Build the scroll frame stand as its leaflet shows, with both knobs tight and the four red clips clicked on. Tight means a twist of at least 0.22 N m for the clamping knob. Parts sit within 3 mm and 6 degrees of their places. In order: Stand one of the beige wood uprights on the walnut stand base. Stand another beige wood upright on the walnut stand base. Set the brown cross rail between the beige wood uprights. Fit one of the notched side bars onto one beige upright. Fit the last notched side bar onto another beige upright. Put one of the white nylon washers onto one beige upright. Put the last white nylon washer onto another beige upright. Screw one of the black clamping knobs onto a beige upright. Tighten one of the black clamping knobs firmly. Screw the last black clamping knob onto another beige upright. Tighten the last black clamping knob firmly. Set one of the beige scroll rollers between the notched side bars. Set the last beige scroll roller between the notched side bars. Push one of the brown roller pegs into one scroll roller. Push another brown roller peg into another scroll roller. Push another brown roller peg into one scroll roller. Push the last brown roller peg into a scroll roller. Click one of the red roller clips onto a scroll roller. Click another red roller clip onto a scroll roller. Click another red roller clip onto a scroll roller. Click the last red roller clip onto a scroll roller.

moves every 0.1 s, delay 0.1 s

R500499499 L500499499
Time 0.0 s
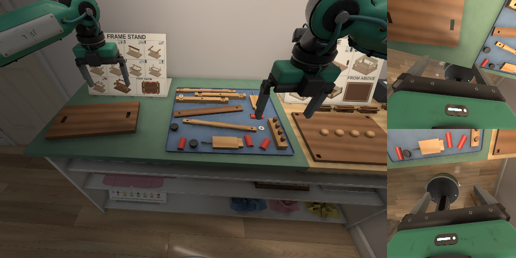C546 R554570326499600499600501503110e639529290 L430579376500600501600500502110e373539303 E498546

R506499500
R515499502
R524499504
R531499506
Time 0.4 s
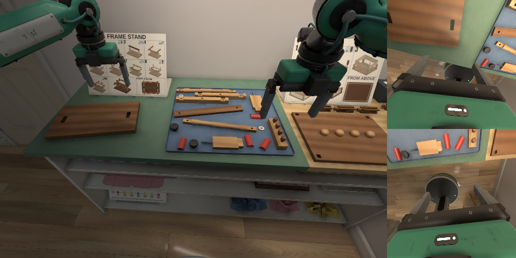C546 R558570327499600499600501503110e641530288 L430579376500600500600500502110e373539303 E498546

R534499506
R532499506
R527499505e510505485
R520500504
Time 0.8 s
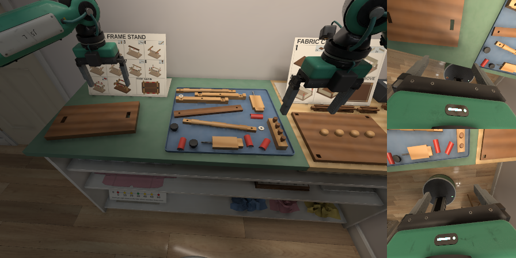C546 R572570330499600499600501503110e647535280 L430579377500600500600500502110e373539303 E498546

R512499502
hold
hold
hold
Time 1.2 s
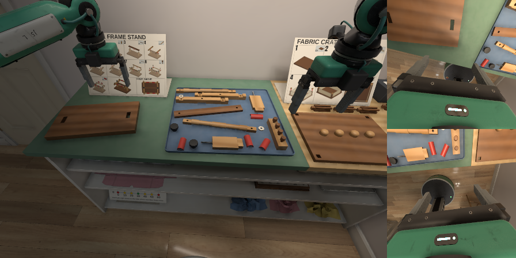C546 R576570331499600499600501503110e649537277 L430579377500600500600500502110e373540303 E498546

hold
R500499498
R499498497
R499498498
hold
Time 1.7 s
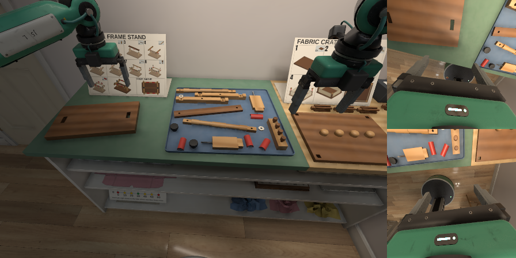C546 R576570330499600499600501503110e649537277 L430579377500600500600500502110e373540303 E498546

hold
hold
R500497499 L500497499
R500491499e499492501 L500491499e502493501
R499483498e499485501 L499483498e502486501
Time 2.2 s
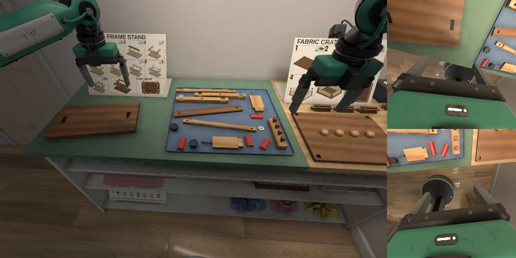C546 R576570330499600499600501503110e649537277 L430579377500600500600500502110e373540303 E498546

R499478498e499482502 L499478498e502483502
R500478499e499481503 L499478498e502482502
R500479499e499479502 L500479499e502480502
R500478499e499479502 L500478500e502480502
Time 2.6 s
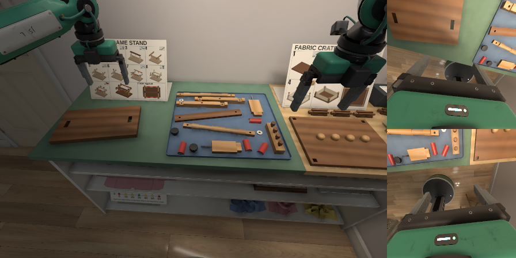C546 R576568331499600499600501503110e649537277 L430578376500600500600500502110e373540303 E498546

R499477499e499479502 L500477499e502479502
R499479499e499479502 L500479499e502480501
R499481498e499481502 L500480499e502481501
R500482499e499482502 L499482499e501483502
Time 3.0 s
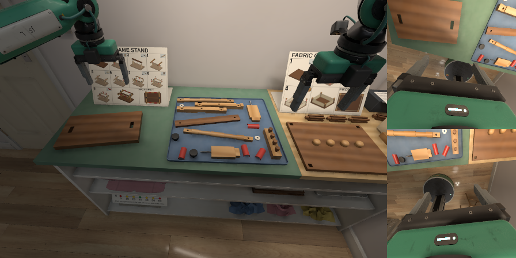C546 R576568330499600499600501503110e649536277 L430577376500600500600500502110e373540303 E498546

R500481499e500480502 L499481499e501482502
R500484499e500480501 L500484499e501482501
R499490498e500488501 L500490498e501488501
hold
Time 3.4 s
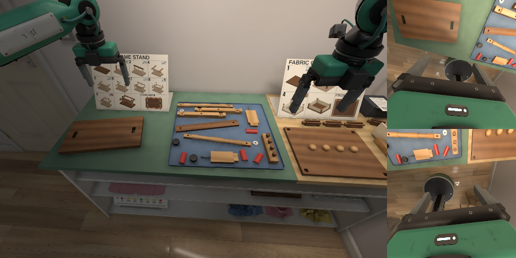C546 R576570330499600499600501503110e649537276 L430579377500600501600500502110e373540303 E498546

R500499499
hold
hold
hold
B503498498
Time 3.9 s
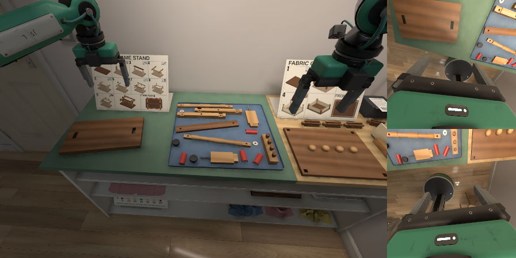C546 R576570330499600499600501503110e649536276 L430579376500600500600500502110e373539303 E498546

B509492495
B518483490
B526475484
B534469479
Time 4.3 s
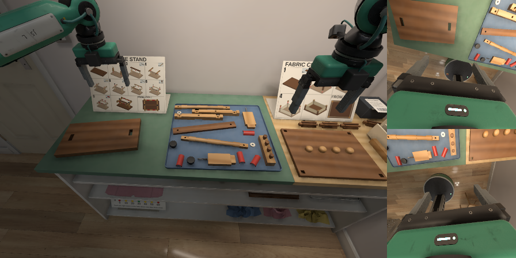C546 R577569331500600500600500503110e651536278 L430579377501600501600499502110e375540305 E498546

B540463476
B544459473
B546457472
B546456471
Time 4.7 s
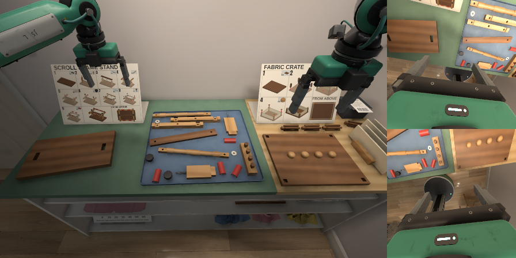C546 R576570331499600499600501503110e650536276 L430580377500600500600500502110e374539303 E498546

B545457472
B543460473
B539464476
B532470481
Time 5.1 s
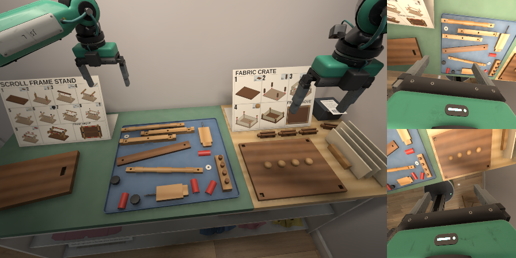C546 R576570330499600499600501503110e649536276 L430579376500600500600500502110e373539303 E498546

B524477485
B516486490
B507494496
hold
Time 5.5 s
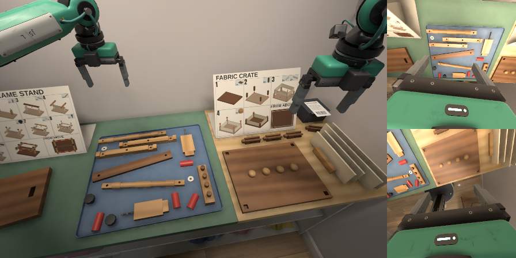C546 R576570330499600499600501503110e648536275 L430579376500600500600500502110e371539302 E498546

hold
hold
hold
hold
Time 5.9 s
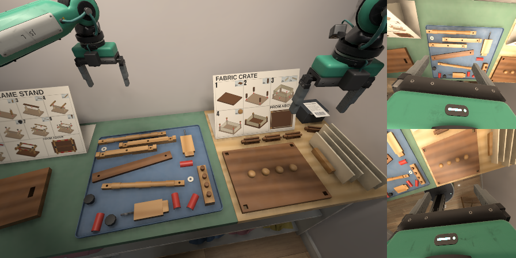C546 R576570330499600500600501503110e650536277 L430579376500600501600499502110e374539304 E498546

hold
hold
L499499498 E501500
E516503
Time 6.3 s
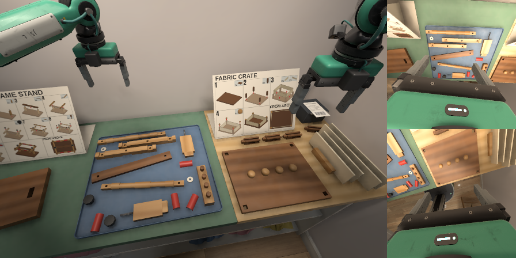C546 R576570330499600499600501503110e649536276 L430579376500600500600500502110e373539303 E498546

E545508
E578514
E604518
E614520
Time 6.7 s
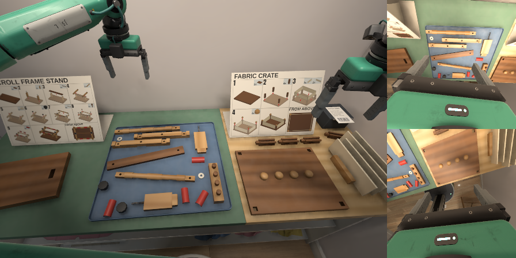C548 R591569318499600500599501488110e655536253 L454579386500600500599500487110e386539322 E507548

E605518
E578514
hold
hold
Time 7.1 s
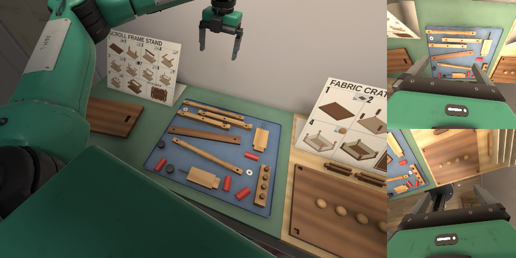C552 R622568270499600500584501446110e652534184 L528577391501600500584500445110e439537363 E533552

hold
hold
hold
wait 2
L496500487498495501460
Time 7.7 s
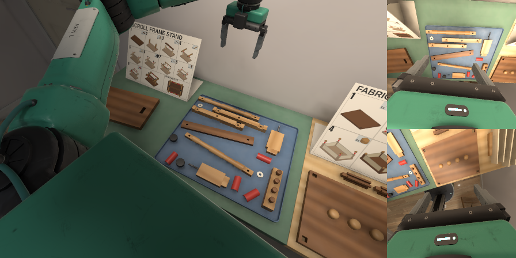C553 R625567262499600500580501440110e648534174 L539577389501600500580500440110e449537367 E537553

L494502474496489502460
L492503463493484503461
L491504454491481503500
L489508448490478503500
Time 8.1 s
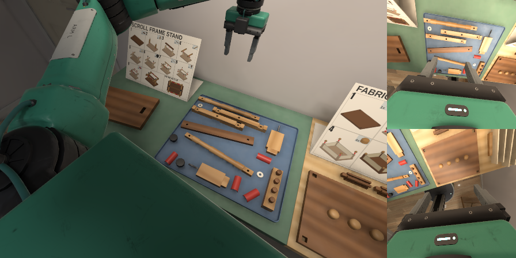C553 R625567262499600500580501440110e648534174 L537578379498600494588499452067e447537367 E537553

L488513446489476503500e487507500
L487519447488475503500e485510500
L486524450488475502500e480513499
L486530453488475500500
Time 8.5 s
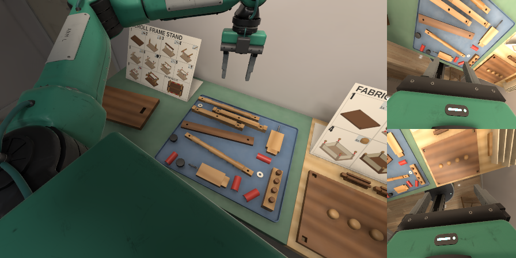C553 R625568262499600500580501440110e648534174 L532584357498598478599498485061e440541367 E537553

L487534456488475499500
L487536459488475497500
L488539462488475496500
L488541466489475495500
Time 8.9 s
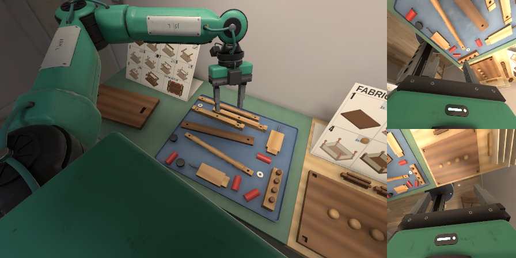C553 R625567262499600500580501440110e648534174 L527598338510593464597498523061e428549366 E537553

L488543469490476493500e463520487
L488544471491476492500e463521484
L489543472491475493500e465520484
L488543472491475493500
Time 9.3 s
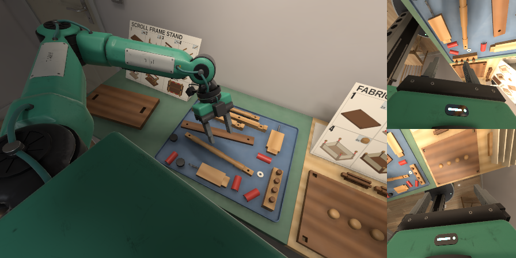C553 R625567262499600500580501440110e648534174 L522617325533584458582496557061e412559360 E537553

L489543474491477493500
L491539479492480493500
L492535484494483494500
L495528490496488496500
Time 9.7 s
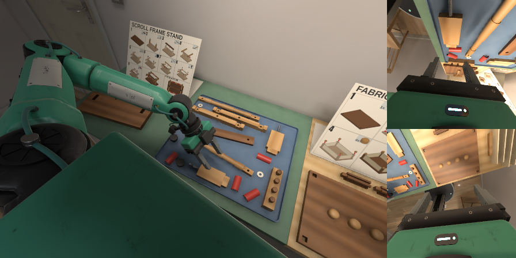C553 R625567262499600500580501440110e649534174 L518635314555575462558499581061e401567354 E537553

L498520495498493497500
L499511498
hold
hold
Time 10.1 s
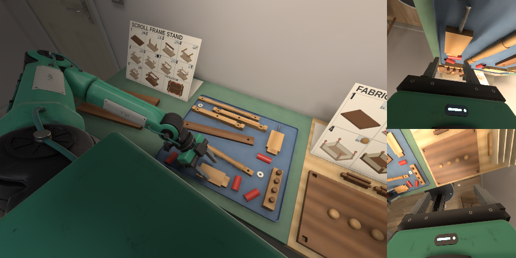C553 R625567262499600500580501440110e649534174 L517644312563570466548500588061e399571351 E537553

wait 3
L500499499
hold
L500499499
hold
hold
L500505500
L500512501
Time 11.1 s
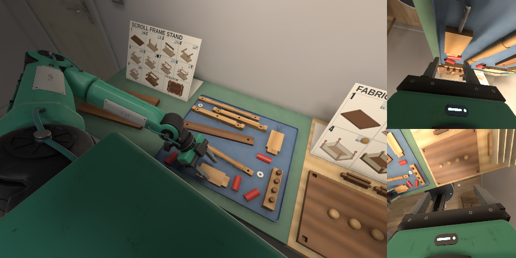C553 R625567262499600500580501440110e649534175 L517644312562570466548500588061e399571351 E537553

L500516501
L500517501e508506503
L500517500e509505504
L500515500
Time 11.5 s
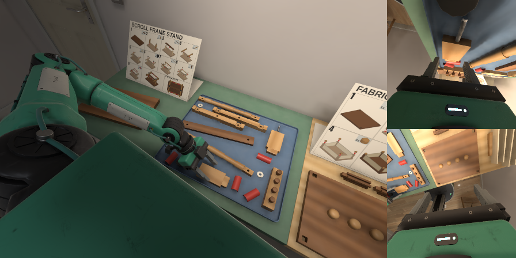C553 R625567262499600500580501440110e649534174 L517651312562570466548500588061e401574352 E537553

L499511500
L499507499
hold
L499501499501500501500
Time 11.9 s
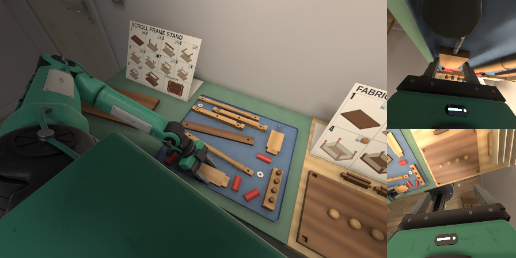C553 R625567262499600500580501440110e649534174 L517656313562570466548500588061e403576353 E537553

hold
L500499499500500500500
hold
L500499499500500500460
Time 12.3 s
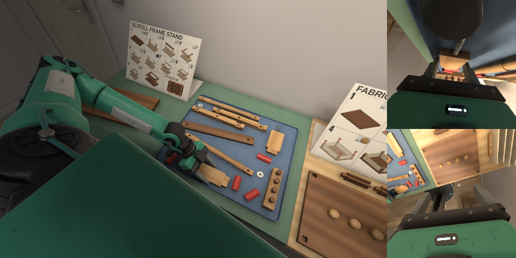C553 R625567262499600500580501440110e649534175 L517656312562571466548500588061e403576353 E537553

L500499499500500500460
L499499499500500500460
L499499499500500500490
L499499499500500500490
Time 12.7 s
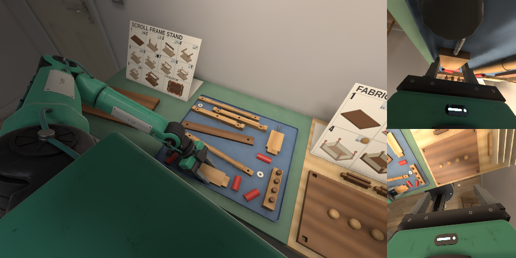C553 R625567262499600500580501440110e649534174 L517656312562571466548500588055e403576353 E537553

L500499499500500500490
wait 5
L499489499
L499477500501500500500
L498467501503499505500
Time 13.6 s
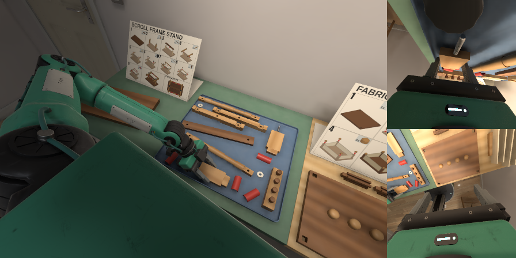C553 R625567262499600500580501440110e648534174 L517653312562571467548500588055e402575352 E537553

L497462505505499509500
L495465519507499513500
L493471535508498516500
L491477546507498516500e507480507
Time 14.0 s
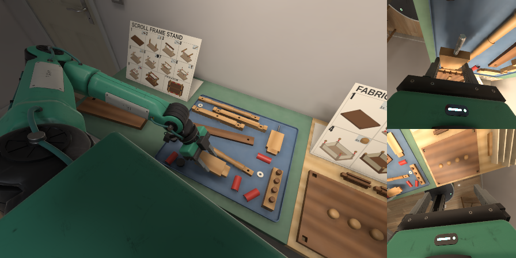C553 R625567262499600500580501440110e649534175 L516639319550582474546500589055e401569353 E537553

L489482550507498516500e509482507
L488484551508498516500e511485507
L488484552508499516500e512487508
L486484551508499516500e513488508
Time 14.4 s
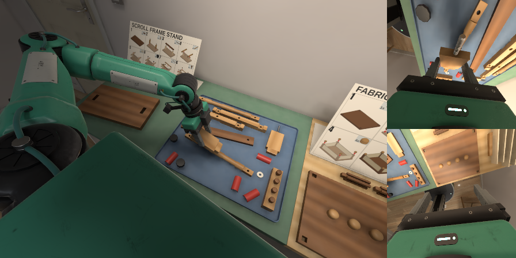C553 R625568262499600500580501440110e649534174 L511631340530594485543500590055e403562355 E537553

L482486550508498516500e512488507
L475488549508498517500
R499499499 L470490547508498517500
L465492544508498517500
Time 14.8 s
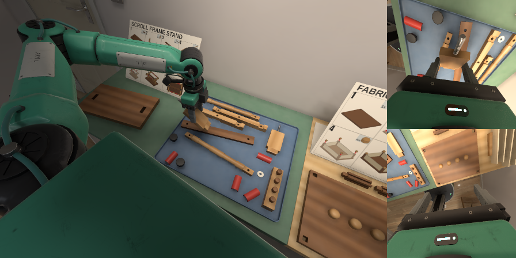C553 R625566262499600500580501440110e648533174 L502624361506600497541500591055e406555358 E537553

L460494541508499517500
L455496537507499517500
L452498532507498517500e493495496
L448499526507498517500e490496494
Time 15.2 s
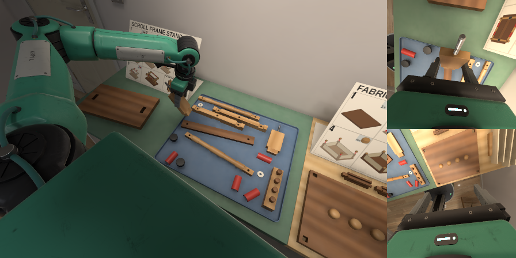C553 R625567262499600500580501440110e648533174 L485623379482598507539500592055e405553357 E537553

L446499521507498517500e487499493
L444500517507498517500e484501491
L444500515507499517500e485501491
L445502514506499517500e486502491
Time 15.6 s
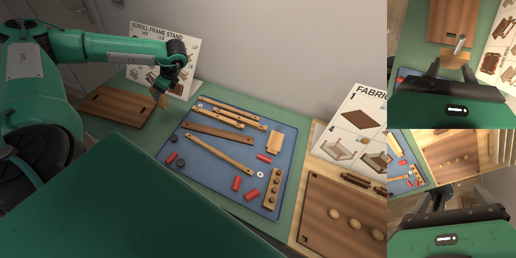C553 R625567262499600500580501440110e649534174 L462623388459590516536500593055e399553353 E537553

L447504512506498516500e488502492
L458511509506499515500
L470519507505499513500
L484521504503499510500
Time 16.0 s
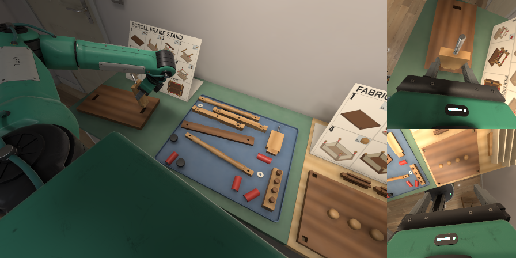C553 R625567262499600500580501440110e649534174 L442627393439576522534500594055e393554349 E537553

L494517501502500506500
L498509499501500503500
hold
hold
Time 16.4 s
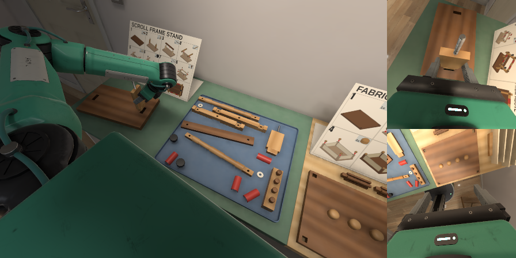C553 R625567262499600500580501440110e649534174 L439633394433571523533500594055e396556351 E537553

hold
L501504500501500500500
L501508500501501500500
L501508500501501501500
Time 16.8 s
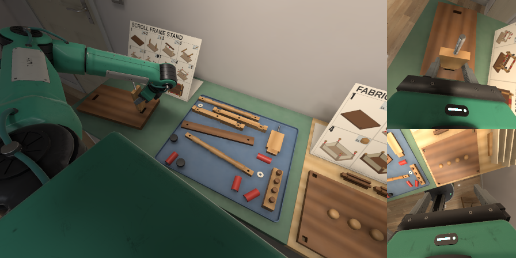C553 R625567262499600500580501440110e649534174 L440635394433571524533500594055e397557352 E537553

L500507499
L500506499
L500505499
L499503499
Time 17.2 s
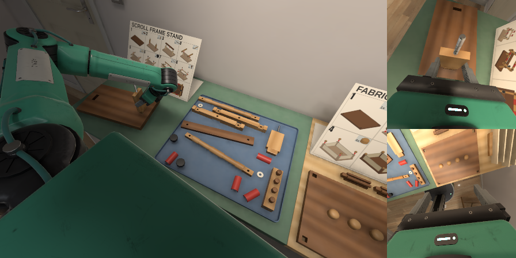C553 R625567262499600500580501440110e649534174 L440638394433570525534499594055e398558353 E537553

hold
hold
L499504499
L499508499
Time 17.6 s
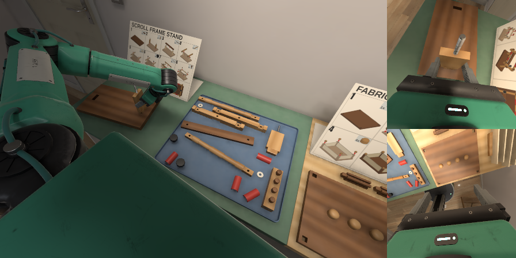C553 R625567262499600500580501440110e649534174 L440639394433570525534499594055e398558353 E537553

L500508499
L499506499
L499503499
hold
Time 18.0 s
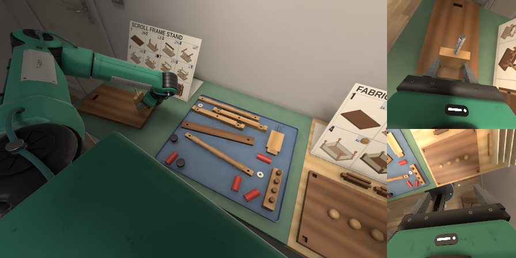C553 R625567262499600500580501440110e649534174 L440642394433570525534499594055e399559353 E537553

hold
hold
L499501499500500499512
L499500499
hold
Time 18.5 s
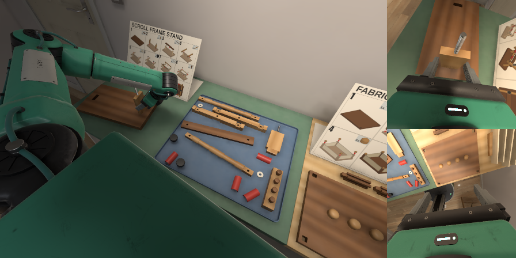C553 R625568262499600500580501440110e649534174 L440643394433570525534500594067e399559354 E537553

hold
hold
hold
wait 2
L507491497
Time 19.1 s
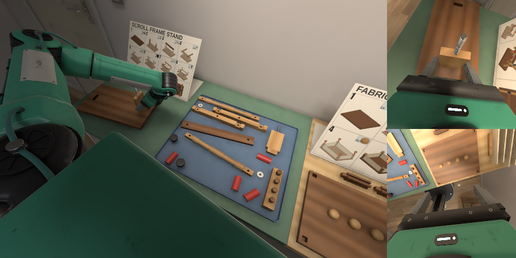C553 R625567262499600500580501440110e649534174 L440643394433570525534499594067e399559353 E537553

L514483494
L519474493499502499500
L522468492498505497503
L530472491496511493500
